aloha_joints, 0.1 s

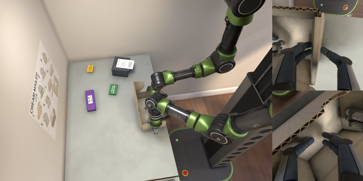R joints -2 -14 94 -13 -78 -58, 406 -184 25, 33 39 -86, 33 81 49, 21, tips 0 -18 143, 12 20 147, -12 20 146. L joints -43 12 68 -21 -101 -45, 401 -48 33, 1 -17 -99, -4 98 -17, 20, tips 0 15 142, 12 -23 146, -12 -22 145. Torso joints 779. Base. Camera 549 434 1180, -6 -54 -84, -99 13 -1
[-0.749, 0.201, 1.190, -0.373, -1.767, -0.781, 0.16, 0.000, 0.015, 0.142, 0.012, -0.023, 0.146, -0.012, -0.022, 0.145, -0.026, -0.238, 1.634, -0.228, -1.369, -1.020, 0.16, 0.000, -0.018, 0.143, 0.012, 0.020, 0.147, -0.012, 0.020, 0.146, 0.779, 0.000, 0.000, 0.000]

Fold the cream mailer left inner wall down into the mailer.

[-0.738, 0.163, 1.323, -0.368, -1.842, -0.826, 0.18, 0.000, 0.019, 0.142, 0.012, -0.023, 0.145, -0.012, -0.022, 0.144, -0.023, -0.234, 1.597, -0.216, -1.346, -1.021, 0.43, 0.000, -0.051, 0.148, 0.012, 0.020, 0.147, -0.012, 0.021, 0.147, 0.778, 0.000, 0.000, 0.000]
